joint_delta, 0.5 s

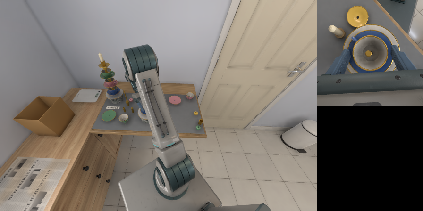R joints 4 38 -4 96 -10 73 -22, 493 -100 960, -47 -16 -87, -33 94 1, 80. Torso joints 542. Base. Head -31 48. Camera -9 109 1552, 58 -35 -74, -52 -86 0

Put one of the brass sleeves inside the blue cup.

R497541490377587602610474 E501500
